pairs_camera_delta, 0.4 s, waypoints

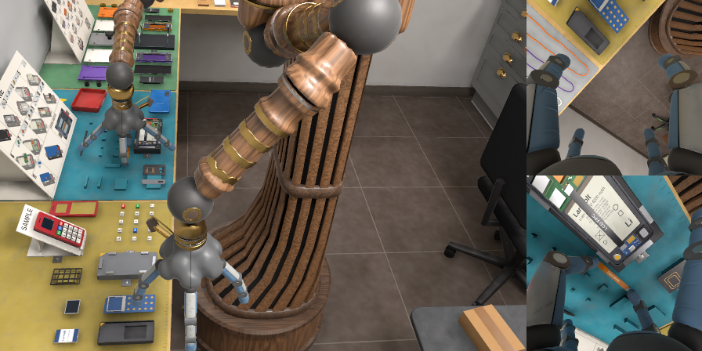R -448 -79 1737, -9 76 64, 11 65 -75, 82, tips 0 -51 178, 146 0 157, 0 51 178, -144 0 159. L -151 257 1103, -8 76 64, -9 -65 75, 195, tips 0 110 179, 110 0 179, 0 -110 179, -110 0 179. Base. Camera 1937, 9 -76 -64

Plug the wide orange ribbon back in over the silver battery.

R: position x=+0 y=+0 z=+0 grip=-8 thumb thumb_x=+0 thumb_y=+4 thumb_z=+0 index index_x=+0 index_y=+0 index_z=+0 middle middle_x=+0 middle_y=-4 middle_z=+0 ring ring_x=-2 ring_y=+0 ring_z=-2 | L: position x=+0 y=+0 z=+0 rotation rx=+0.0 ry=+0.0 rz=+0.0 | base forward=+0 left=+0 turn_left=+0.0
